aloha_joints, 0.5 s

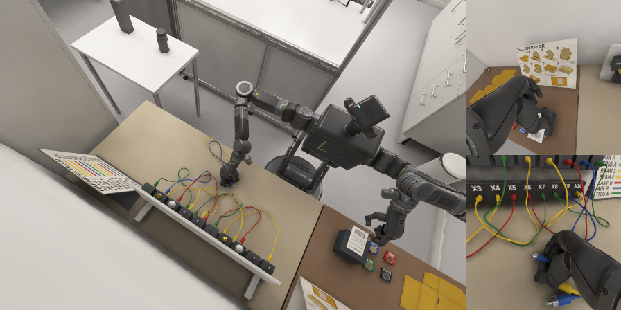R joints 116 90 -119 123 -133 41 -84, 489 -366 -3, 29 45 -85, 84 -55 0, 13, tips 17 27 106, 17 66 108, 6 44 74, -10 40 66, -21 39 59. L joints 147 44 -92 108 -88 100 -79, 471 176 321, 16 -22 -96, -82 -58 0, 12, tips 17 -28 107, 17 -66 108, 6 -43 74, -10 -40 66, -21 -39 59. Torso joints 173. Base. Camera 848 -255 1105, -42 -16 -89, -51 85 9
[2.562, 0.765, -1.609, 1.882, -1.539, 1.744, -1.381, 0.12, 0.017, -0.028, 0.107, 0.017, -0.066, 0.108, 0.006, -0.043, 0.074, -0.010, -0.040, 0.066, -0.021, -0.039, 0.059, 2.021, 1.577, -2.077, 2.143, -2.313, 0.723, -1.465, 0.13, 0.017, 0.027, 0.106, 0.017, 0.066, 0.108, 0.006, 0.044, 0.074, -0.010, 0.040, 0.066, -0.021, 0.039, 0.059, 0.173, 0.000, 0.000, 0.000]

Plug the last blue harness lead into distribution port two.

[2.562, 0.765, -1.609, 1.882, -1.539, 1.744, -1.381, 0.13, 0.017, -0.028, 0.107, 0.017, -0.066, 0.108, 0.006, -0.044, 0.073, -0.010, -0.040, 0.065, -0.021, -0.039, 0.059, 2.022, 1.575, -2.074, 2.143, -2.310, 0.726, -1.465, 0.13, 0.017, 0.027, 0.106, 0.017, 0.066, 0.108, 0.006, 0.044, 0.074, -0.010, 0.040, 0.066, -0.021, 0.039, 0.059, 0.173, 0.000, 0.000, 0.000]
